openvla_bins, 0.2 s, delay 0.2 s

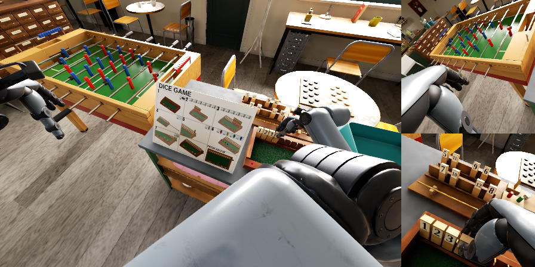R 369 -1 676, -41 63 66, 34 -56 75, 13, tips 17 32 124, 25 62 124, 6 61 125, -14 43 56. L -363 -39 362, 0 59 81, 56 67 -49, 96, tips 17 13 122, 29 -106 123, 6 -107 125, -18 -107 121. Base. Head -34 54. Camera 624, 0 -59 -81

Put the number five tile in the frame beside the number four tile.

129 102 132 128 129 129 89 128 126 128 128 130 128 128 130 128 128 128 130 128 128 128 128 128 128 255 128 128 128 128 128 128 128 128 128 128 128 128 128 128 128 128 128
